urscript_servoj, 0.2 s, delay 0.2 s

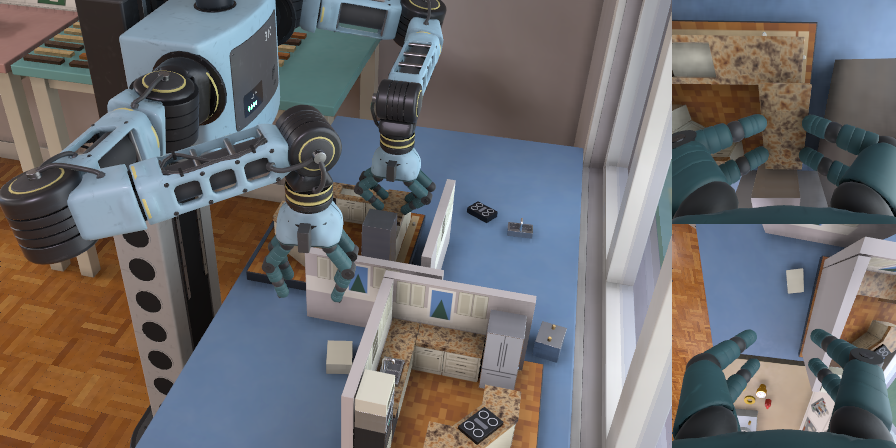R joints 83 96 -71 133 99 -98 28, 327 -351 227, 0 0 -100, 99 16 0, 56, tips 19 -36 131, 19 36 131, -19 36 131, -19 -36 131. L joints 80 25 -93 114 -101 88 90, 359 23 103, 0 1 -100, 100 2 0, 30, tips 19 23 109, 19 -23 109, -19 -23 109, -19 23 109. Torso joints 702. Base. Camera 587 -1093 894, -24 77 -59, 96 29 0
servoj([1.4409, 1.6759, -1.2307, 2.3183, 1.7261, -1.7130, 0.4917]) # right
rq_move(128) # right
set_thumb([0.019, -0.036, 0.131]) # right
set_index([0.019, 0.036, 0.131]) # right
set_middle([-0.019, 0.036, 0.131]) # right
set_ring([-0.019, -0.036, 0.131]) # right
servoj([1.3917, 0.4350, -1.6173, 1.9897, -1.7712, 1.5338, 1.5786]) # left
rq_move(187) # left
set_thumb([0.019, 0.023, 0.109]) # left
set_index([0.019, -0.023, 0.109]) # left
set_middle([-0.019, -0.023, 0.109]) # left
set_ring([-0.019, 0.023, 0.109]) # left
set_torso([0.702])
set_base([0.000, 0.000, 0.0000])

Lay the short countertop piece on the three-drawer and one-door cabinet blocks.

servoj([1.4412, 1.6767, -1.2307, 2.3197, 1.7263, -1.7126, 0.4924]) # right
rq_move(127) # right
set_ring([-0.019, -0.037, 0.131]) # right
servoj([1.3619, 0.4264, -1.6444, 1.9760, -1.8103, 1.5026, 1.5790]) # left
rq_move(221) # left
set_thumb([0.019, 0.017, 0.106]) # left
set_index([0.019, -0.013, 0.103]) # left
set_middle([-0.019, -0.014, 0.104]) # left
set_ring([-0.019, 0.015, 0.105]) # left
set_base([0.000, 0.000, -0.0003])
